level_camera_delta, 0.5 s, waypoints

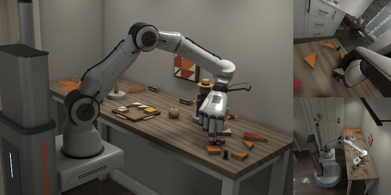R 313 674 1503, 0 100 0, -38 0 -93, 22, tips 22 46 176, 33 89 178, 9 89 177, -14 57 90, -30 56 81. Base. Camera 1499, 1 32 95, 100 -3 0

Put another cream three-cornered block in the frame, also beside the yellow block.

R477452520504496483485t501507498i499494499m500495498r499501492l500502494
